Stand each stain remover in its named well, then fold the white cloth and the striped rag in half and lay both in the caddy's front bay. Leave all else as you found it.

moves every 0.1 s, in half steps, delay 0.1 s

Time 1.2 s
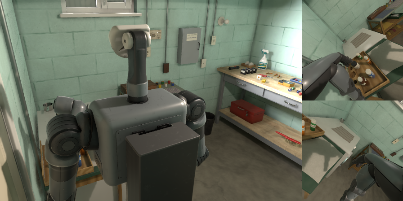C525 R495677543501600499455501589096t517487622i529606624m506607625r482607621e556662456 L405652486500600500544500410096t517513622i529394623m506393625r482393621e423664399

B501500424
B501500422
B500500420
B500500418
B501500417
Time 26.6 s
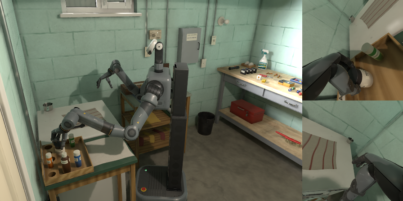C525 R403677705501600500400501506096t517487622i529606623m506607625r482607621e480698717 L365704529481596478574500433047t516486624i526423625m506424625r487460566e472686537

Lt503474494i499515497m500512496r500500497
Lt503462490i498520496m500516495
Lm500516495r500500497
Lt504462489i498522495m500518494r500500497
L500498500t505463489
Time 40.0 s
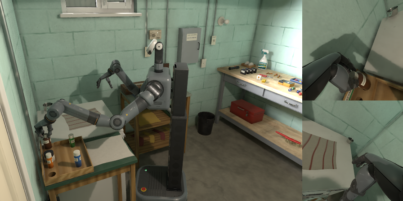C525 R403677705501600500400501506096t517487622i529606623m506607625r482607621e480698717 L343693538496600501598504479025t517474623i525432625m506433625r486457557e451673545

Lr500501506
Lr500500505
hold
L500490500
L502472500
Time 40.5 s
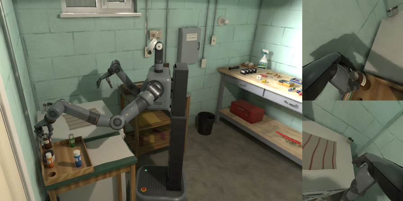C525 R403677705501600500400501506096t517487622i529606623m506607625r482607621e480698717 L343693538496600501598504479034t517478623i526428625m506428625r487460566e451673545

L518458507t500505501i501494500m500494500
L545454518500500498500t500507501i501493500m500493500
L567466525t500506500
L581482528500500496500
L588498532
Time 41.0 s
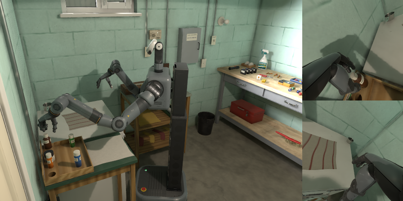C525 R403677705501600500400501506096t517487622i529606623m506607625r482607621e480698717 L352684541497600500598503479046t517484624i526422625m506422625r487460567e455676543

L588502534500500496500
L580516532500500494500e550546504
L565538527
L545550518
L520548507
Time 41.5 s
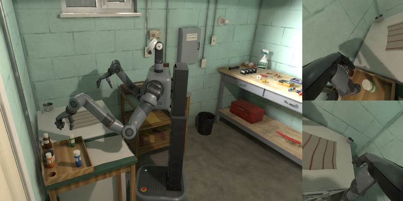C525 R403677705501600500400501506096t517487622i529606623m506607625r482607621e480698717 L373687549499600500598501480048t517485623i526422625m506421625r487460567e470689542

L504534502500500498500
L500516500
hold
hold
hold
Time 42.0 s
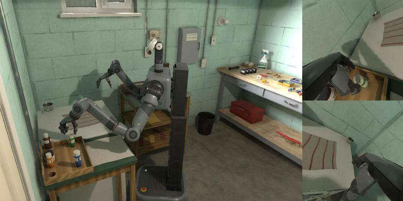C525 R403677705501600500400501506096t517487622i529606623m506607625r482607621e480698717 L376694550500600500598500480048t517485623i526422625m506421625r487460567e474692543

hold
L502514502
L502528502t500496500i500503500m500503500
L502534502t500491500i499509500m500509500
L502530502t500488500i499512500m500512500
L500518500t500489500i499512500m500512500
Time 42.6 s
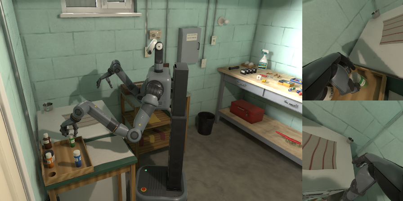C525 R403677705501600500400501506096t517487622i529606623m506607625r482607621e480698717 L376700551500600500598500480037t517480624i526427625m506427625r487460567e476694543

L500506500t500497500i499506500m500506500
Lt500496499i500504499m500502499
Lt502482494i499509496m500508496r500500498
Lt503469489i499515495m500513494r500500497
Lt504467487i499517494m500515493
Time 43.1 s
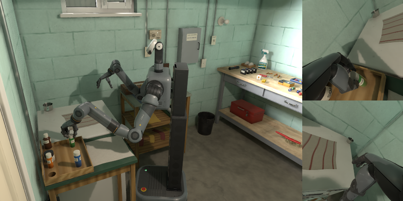C525 R403677705501600500400501506096t517487622i529606623m506607625r482607621e480698717 L376702551500600500598500480023t517474623i525434624m506434624r487460565e477695544

Lt504466487i498519494m500517493r500500497
Lr500500497
Lt504468487
Lt504470489i499517495m500515494r500500497
L500486500t503475492i499514496m500512495
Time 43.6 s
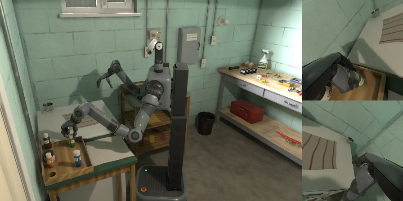C525 R403677705501600500400501506096t517487622i529606623m506607625r482607621e480698717 L376701551500600500598500480022t516473623i525435625m506435624r487460561e477695544

L500464500t503478493i499513496m500511496r500499497
L487450487502502502500t503480494i499512496m500510496
L466446463t502482495i499511497m500509497r500499498
L445460442t502483495i499510497r500499499
L433482431r500499499
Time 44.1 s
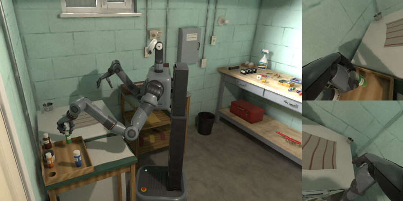C525 R403677705501600500400501506096t517487622i529606623m506607625r482607621e480698717 L371691545499600501598501479023t517474623i525435625m506435625r487459557e472690542

L429498425t502482495r500499499
L428502423t502479494i499512497m500510496
L439500433t503478493i499512496
L452500448m500511496
L468502465
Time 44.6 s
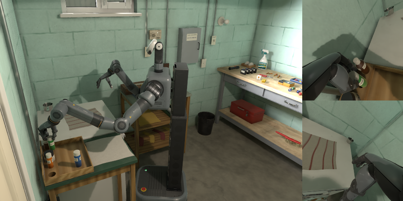C525 R403677705501600500400501506096t517487622i529606623m506607625r482607621e480698717 L353690526500600501598500479023t517474623i525435625m506435625r486458556e457675539

L485506485t503477493
L498508496
L502506500
L500504502
L500504502
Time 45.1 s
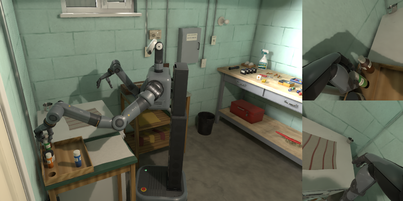C525 R403677705501600500400501506096t517487622i529606623m506607625r482607621e480698717 L350692523500600501598500479023t517474623i525435625m506435625r486458556e454671540

hold
hold
hold
L502502500
L504504500
L504508500
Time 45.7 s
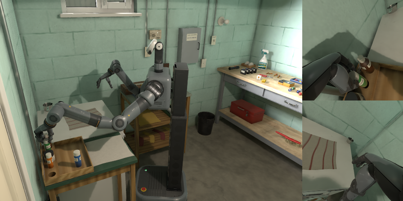C525 R403677705501600500400501506096t517487622i529606623m506607625r482607621e480698717 L350693523500600501598500479023t517474623i525435625m506435625r486458556e454672540

L502514500
L500524500
L500532500
L500532500
L500524500
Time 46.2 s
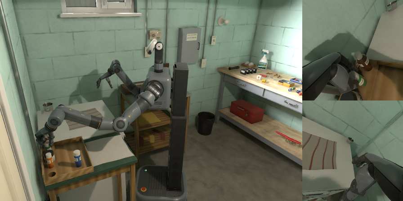C525 R403677705501600500400501506096t517487622i529606623m506607625r482607621e480698717 L351699523500600501598501479023t517474623i525435625m506435625r486458556e455674540

L502512500
hold
L500498500
hold
Lt502483495i499509497m500508497
Lt500494499i500503499m500503499
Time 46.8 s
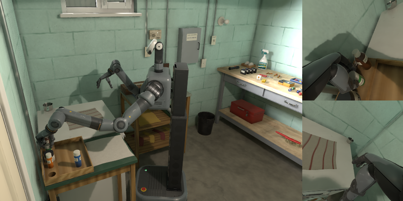C525 R403677705501600500400501506096t517487622i529606623m506607625r482607621e480698717 L351702523500600501598500479023t517474623i525435625m506435625r486458556e456675541

Lt500501500i500499500m500499500
Lt500501500i500499500m500499500
Lt500501500i500498500m500498500
Lt500502500i500498500m500498500
Lt500505500i501494500m500493500r500501502
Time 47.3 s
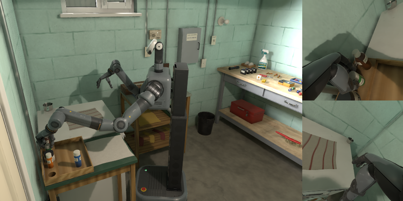C525 R403677705501600500400501506096t517487622i529606623m506607625r482607621e480698717 L351702523500600501598501479028t517476623i525432625m506432625r486458556e456675541

Lt500506500i501493500m500493500r500501505
Lt500504500r500501505
Lt500501500i500498500r500501506
Lr500501505
Lr500501504
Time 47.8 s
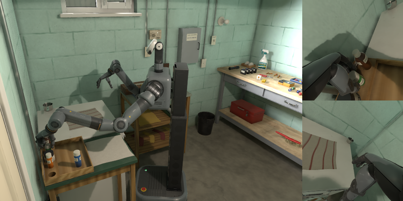C525 R403677705501600500400501506096t517487622i529606623m506607625r482607621e480698717 L351701523500600501598501479040t517481623i526425625m506425625r487459562e456675541

L500496500r500500503
L504476500
L512456495t500503500i500497500m500498500
L541454484t500506500i501495500m500495500
L573466473t500505500
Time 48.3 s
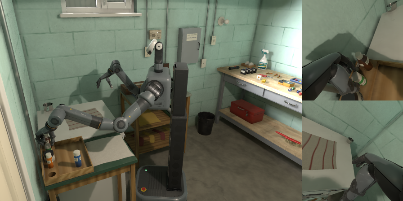C525 R403677705501600500400501506096t517487622i529606623m506607625r482607621e480698717 L353695523499600500598501479042t517482623i526424625m506424625r487460567e456674539

L592482464
L600494459
L600500459500498498500
L600500461
L598500464
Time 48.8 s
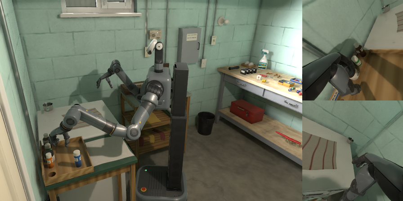C525 R403677705501600500400501506096t517487622i529606623m506607625r482607621e480698717 L378691512499600500598501480050t517486623i527421625m506420625r487460567e474682531

L596500464e564524493
L579500468
L555502478
L528502489
hold
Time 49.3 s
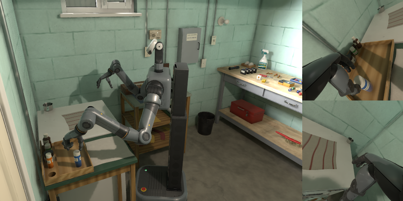C525 R403677705501600500400501506096t517487622i529606623m506607625r482607621e480698717 L398691505499600500598501480050t517486623i527421625m506420625r487460567e490688529

hold
hold
L504516500
L506532500500502498500t500496500i500503500m500503500
L506540498t500490500i499508500m500509500
